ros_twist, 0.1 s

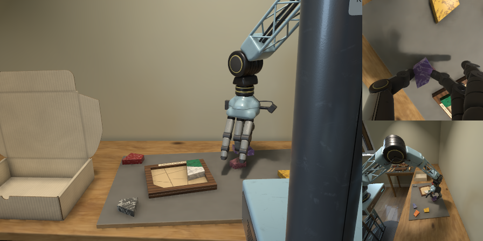R 752 146 82, -4 2 -100, -90 44 4, 36, tips 0 -31 175, 30 100 174, 0 28 178, -30 100 175. Base. Camera -297 301 544, 94 4 -33, 3 -100 -5

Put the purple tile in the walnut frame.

twist: {linear: {x: -0.133, y: 0.239, z: 0.029}, angular: {x: 0.01, y: -0.01, z: 0.11}}
gripper: {position: 0.021}
thumb: {thumb_x: 0.000, thumb_y: 0.000, thumb_z: 0.000}
index: {index_x: 0.000, index_y: -0.012, index_z: 0.000}
middle: {middle_x: 0.000, middle_y: 0.000, middle_z: 0.000}
ring: {ring_x: 0.000, ring_y: 0.000, ring_z: 0.000}
cmd_vel: {linear: {x: 0.000, y: 0.000}, angular: {z: 0.00}}
